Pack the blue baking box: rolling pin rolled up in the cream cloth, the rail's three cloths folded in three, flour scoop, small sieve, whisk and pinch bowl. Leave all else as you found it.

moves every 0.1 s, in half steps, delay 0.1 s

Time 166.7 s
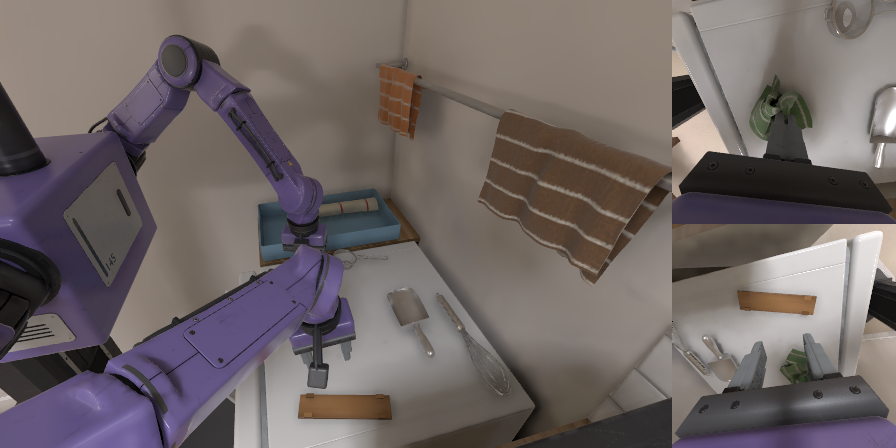C534 R492623329505599515403509479053e446544254 L478629391500600500600500490003e425519422

R505470518526502509500 L519390521498456501500
R507470520526504509500 L521394522498456501500
R508470521526504509500 L521400522501456502500
R508470521527504508503 L522406521501456502500
R506470523527502508500 L521414522501456502500
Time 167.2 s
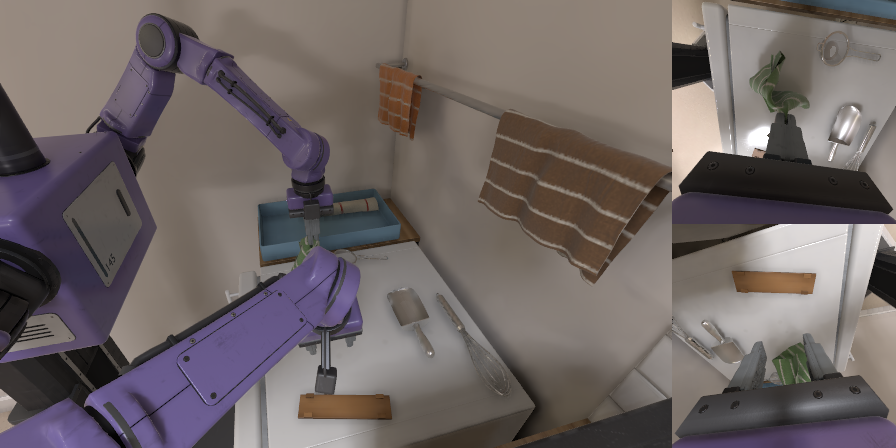C534 R493617333500595532402506482053e443547251 L483608395500600500598500520003e417511424

R506470523527502508504 L522418524500454500500
R506470525527502510500 L523422525500452500500
R507468527527502510500 L521426527500452500500
R507468527527502510500 L522430528500452500500
R507468527527504508500 L522434528500452500500
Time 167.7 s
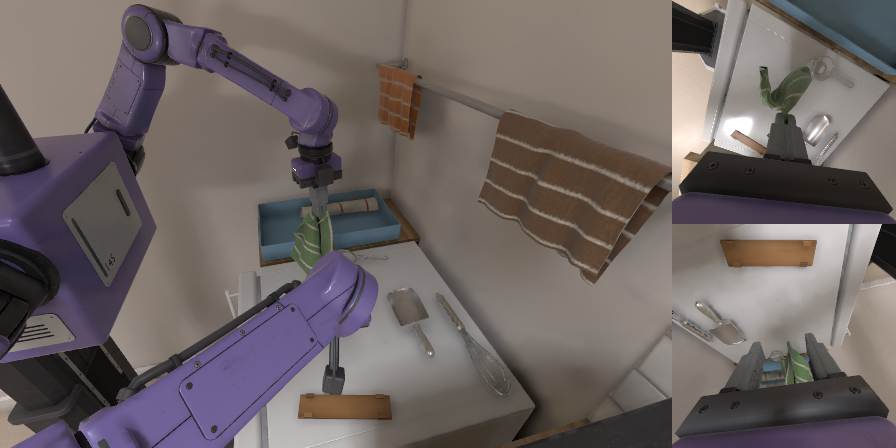C534 R495611338495587549401503484058e442549249 L487592400500600500586500550003e412507423

R506468525527504508500 L522438528500452500500
R504468527527502508503 L522440528500452500500
R505468528527502508500 L522446528500452500500
R506468530528504505500 L522454528500450500500
R506468530527504503500 L515468521500436500500
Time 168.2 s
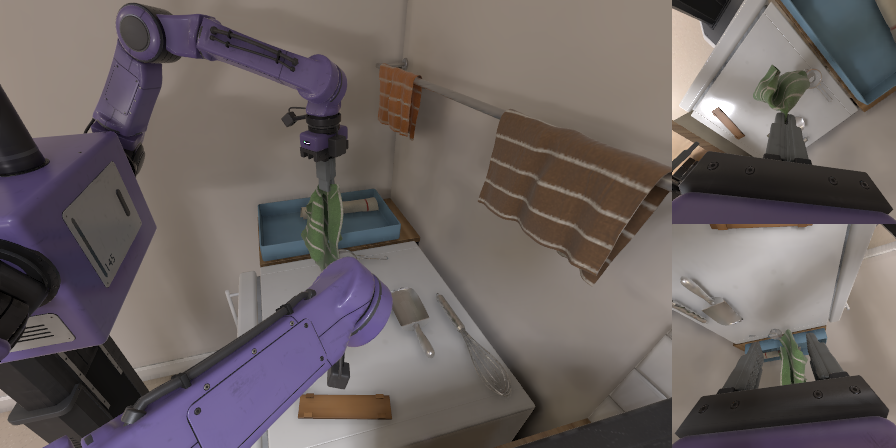C534 R496605343492576565401501487061e442551248 L491580405500600500565500576003e411506422

R506468533527504503500 L509482513500420500500
R504466534528504502500 L503492505500408500500
R505466535528504502500 L501498502500402500500
R505466538528504502500e504520499 L500500500500398500500e499500481
R505466538527504503500 L500500500500398500500
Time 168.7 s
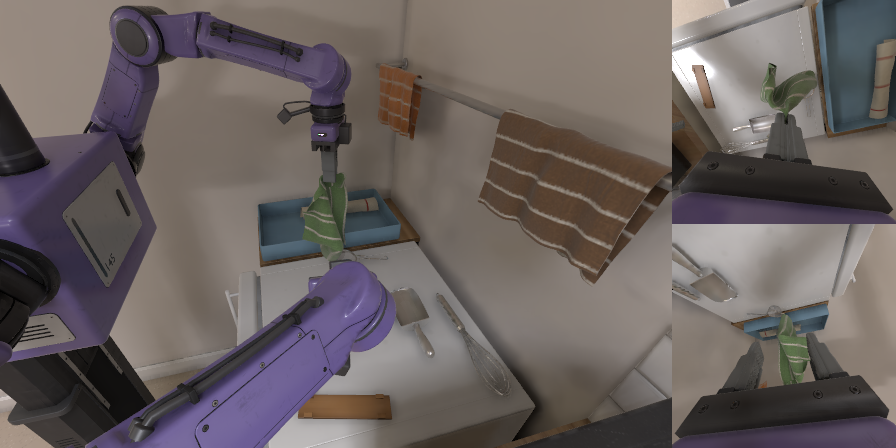C534 R497598350492562578401501489061e442553248 L493577407500600500514500599003e411506417

R504466541527504503500 L500500500500398500500e499500498
R503466542528504502500 L498500501500398500500e501500504
R502466545528504502500 L498498501500398500500
R502466545528504502500 L500500500500398500500e501500502
R504466547528504502500 L500498500500398500500e500500500
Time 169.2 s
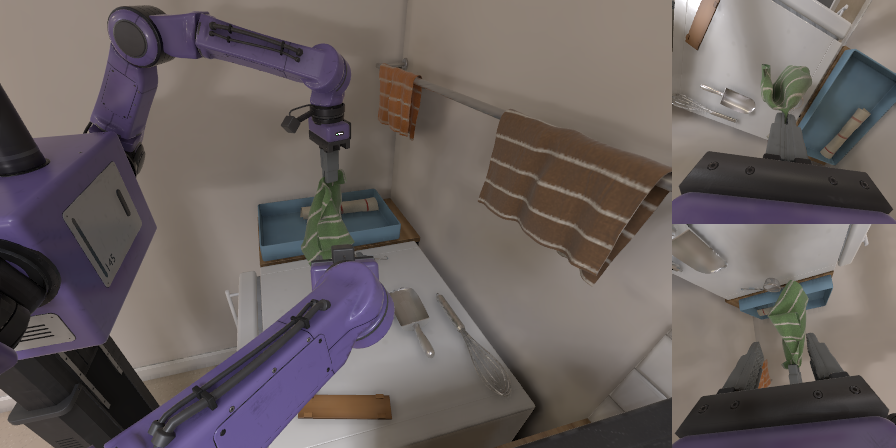C534 R498592358494546588400501492061e444557249 L493577408500600500447500585003e411506416

R502466545528504502500 L500500500500398500500e501500509
R502466548528504505500 L500500500500396500500
R501466546527504503500 L500500500500396500500e501500502
R501476533520504503500 L500500500500396500500e500500500
L500498500500404500500e500498507
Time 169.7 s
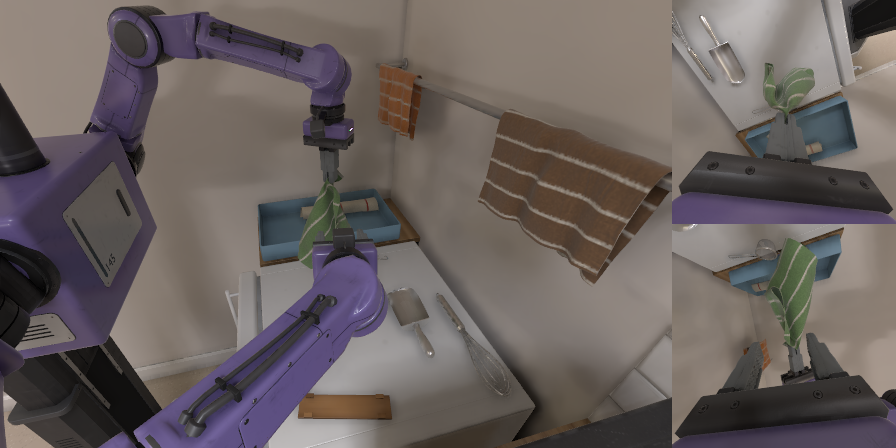C534 R498585367495529595400500495061e447560251 L493577408500600500405500530003e411506415

R500494507 L500500500499430498500
L500500500499460498500
L498500501500482500500
hold
hold
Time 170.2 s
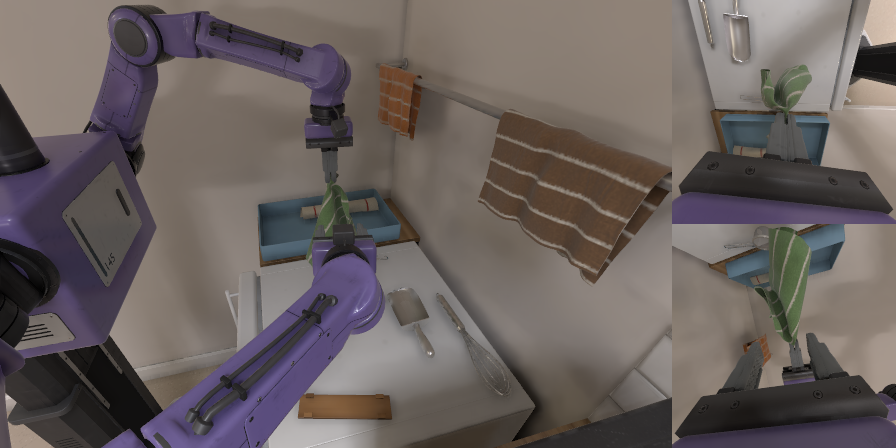C534 R498584369496526596400500496061e447560252 L493577408500600500400500492003e411506416

hold
hold
hold
hold
hold
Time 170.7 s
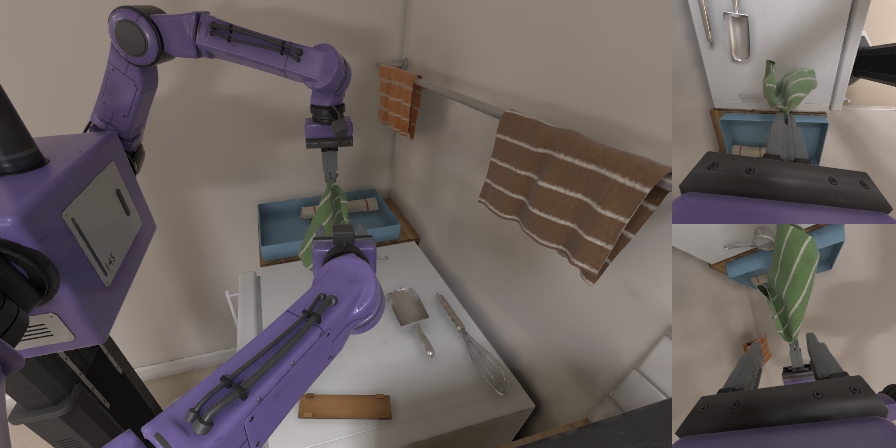C534 R498584369496526596400500496061e447560252 L493577408500600500400500492003e411506416

hold
hold
hold
hold
hold
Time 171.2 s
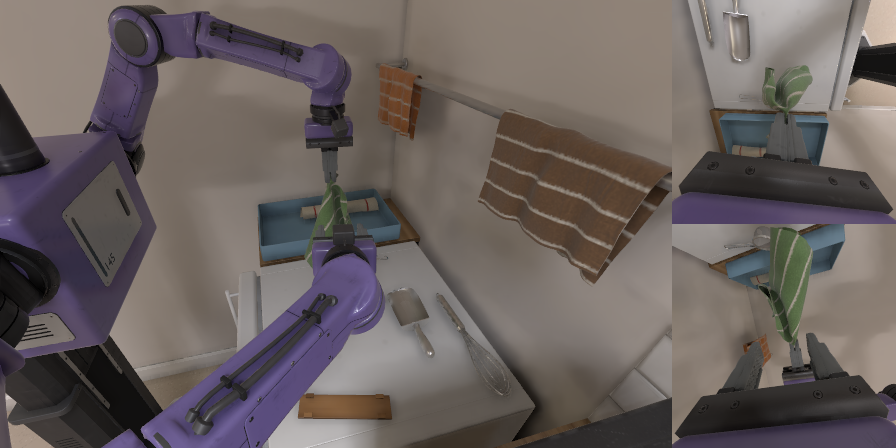C534 R498584369496526596400500496061e447560252 L493577408500600500400500492003e411506416

hold
hold
hold
hold
hold
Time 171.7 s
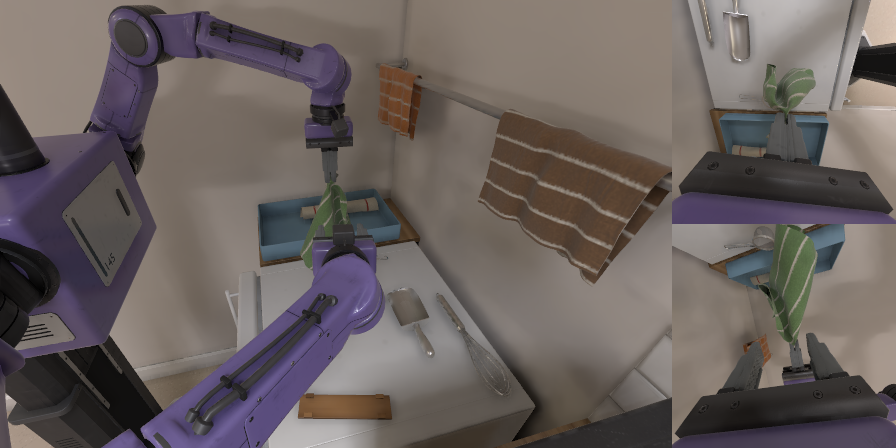C534 R498584369496526596400500496061e447560252 L493577408500600500400500492003e411506416

hold
hold
hold
hold
hold
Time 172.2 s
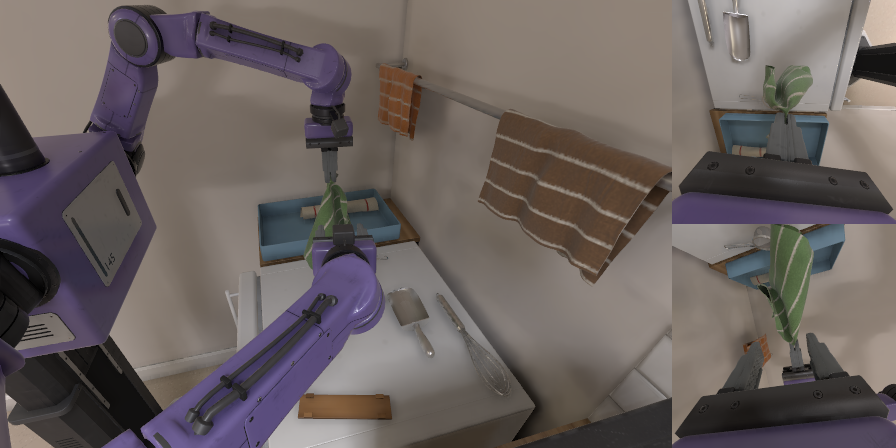C534 R498584369496526596400500496061e447560252 L493577408500600500400500492003e411506416

hold
hold
hold
hold
hold
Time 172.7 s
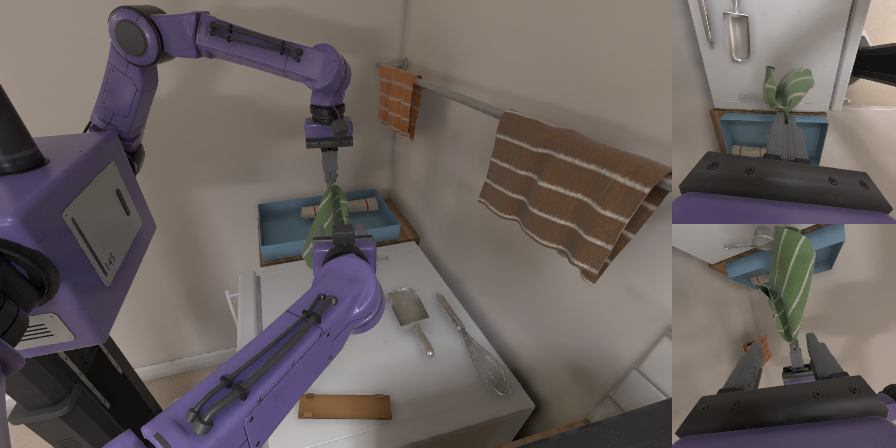C534 R498584369496526596400500496061e447560252 L493577408500600500400500492003e411506416

hold
hold
hold
hold
hold
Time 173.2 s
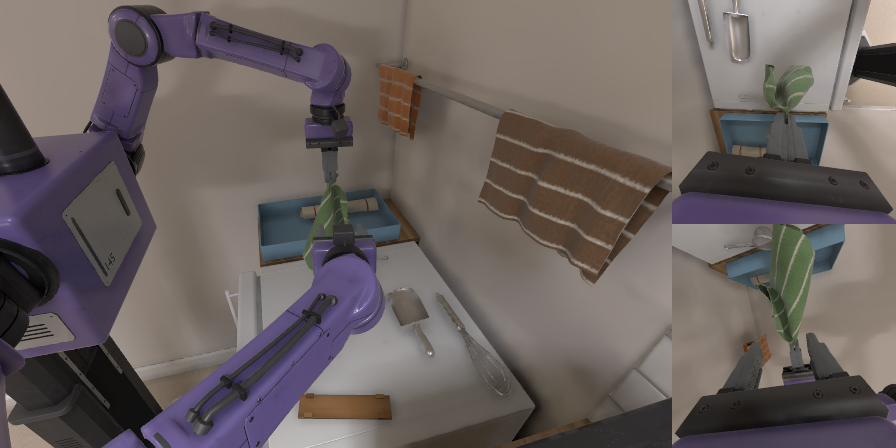C534 R498584369496526596400500496061e447560252 L493577408500600500400500492003e411506416

hold
hold
hold
hold
hold
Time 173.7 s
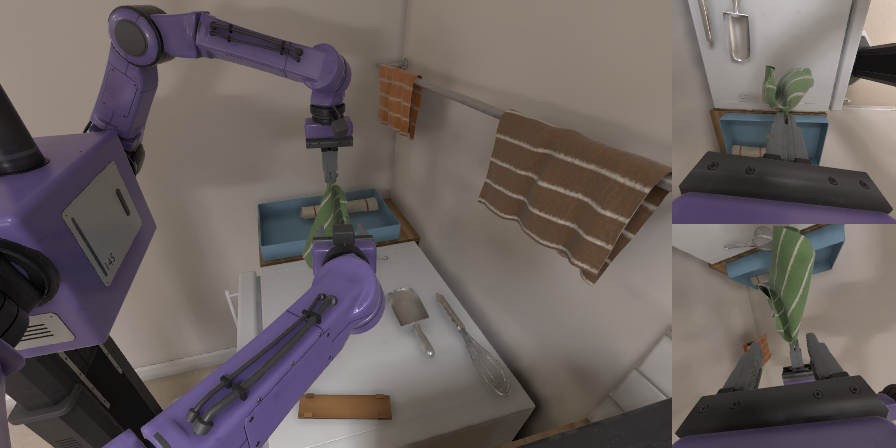C534 R498584369496526596400500496061e447560252 L493577408500600500400500492003e411506416

hold
hold
hold
hold
hold
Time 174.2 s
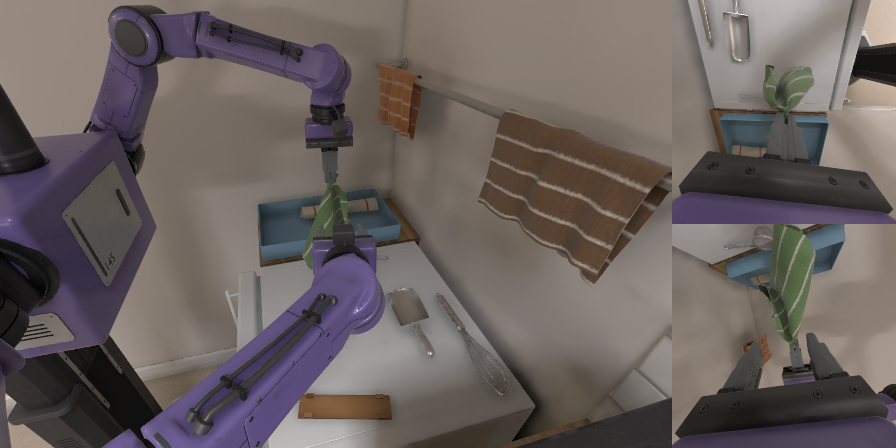C534 R498584369496526596400500496061e447560252 L493577408500600500400500492003e411506416

hold
hold
hold
hold
hold
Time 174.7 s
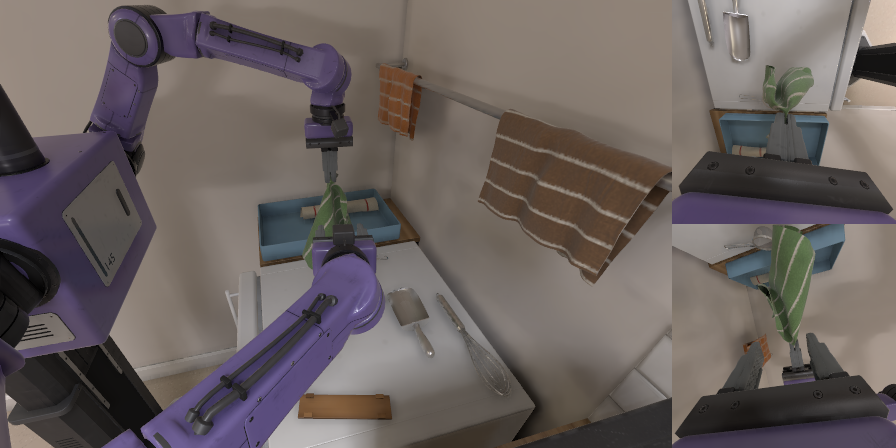C534 R498584369496526596400500496061e447560252 L493577408500600500400500492003e411506416

hold
hold
hold
hold
hold
hold
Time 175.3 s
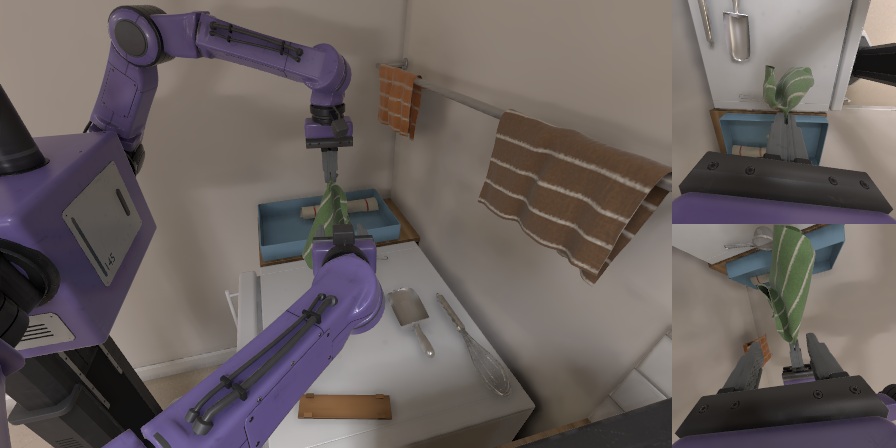C534 R498584369496526596400500496061e447560252 L493577408500600500400500492003e411506416

hold
hold
hold
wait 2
R504506509500494500496
R511514519500488500493
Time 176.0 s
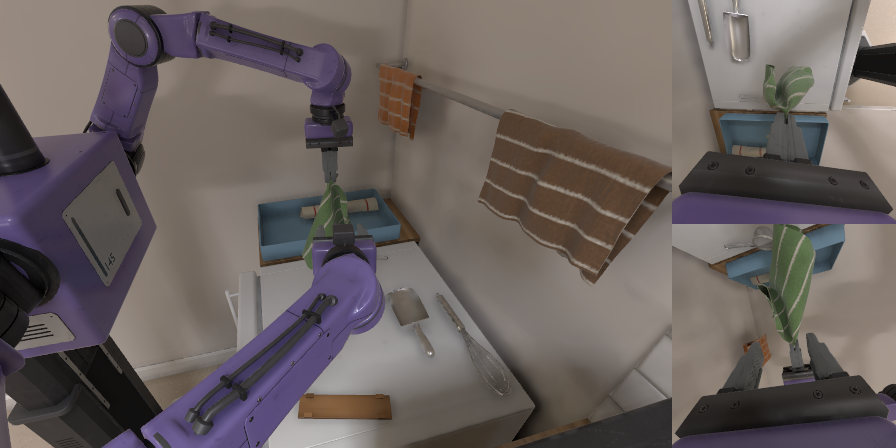C534 R498584369496526596400500496061e447560252 L493577408500600500400500492003e411506416

R515520528500482500500
R519522531502482499496
R520520532502482499500
R519522531500482500497
R516520530500482500500 L499498498
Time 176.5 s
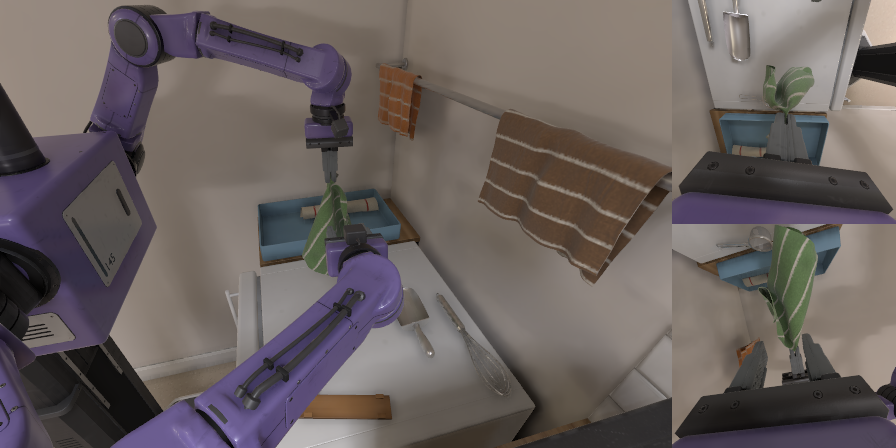C534 R501587373486526596401500486050e453562259 L493577408500600500400500492003e411506416

R516522530500482500497
R519520531500482500500
R518522529500482500500 L500500500
R513516522
R506508513500492500500
